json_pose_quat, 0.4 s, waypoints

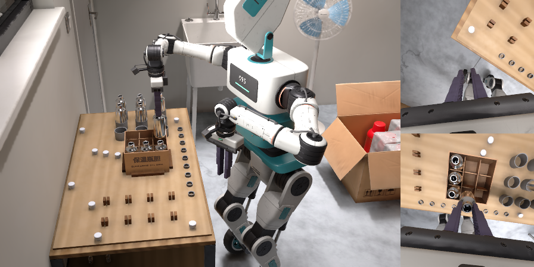R 429 -202 262, -1 0 -100, -34 -94 0, 27. L 363 239 206, 0 0 -100, 36 -93 0, 20. Base. Camera 1030 1347 1145, -39 -76 -51, -89 46 0
{"right": {"position": [0.429, -0.202, 0.262], "rotation": [0.000, 0.985, -0.173, -0.003], "gripper": 0.027}, "left": {"position": [0.363, 0.239, 0.206], "rotation": [0.001, 0.983, 0.181, 0.000], "gripper": 0.020}, "base": [0.000, 0.000, 0.000]}

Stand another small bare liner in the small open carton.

{"right": {"position": [0.428, -0.202, 0.215], "rotation": [0.000, 0.985, -0.172, -0.004], "gripper": 0.023}}
